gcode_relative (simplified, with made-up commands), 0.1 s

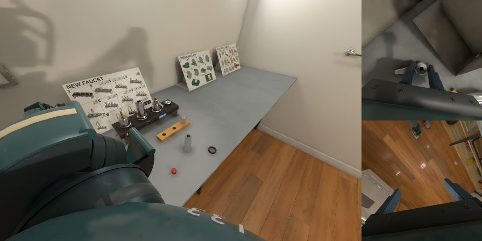R 418 -308 394, 0 1 -100, 42 91 1, 110. L -7 833 26, 27 22 -94, 62 -78 0, 32. Base. Head 47 40. Camera 87 62 531, 52 56 -64, 73 -68 0

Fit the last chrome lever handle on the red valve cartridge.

T2 G91 G1 X0.0 Y0.0 Z0.0 A0.0 B0.0 C0.0 S24.4
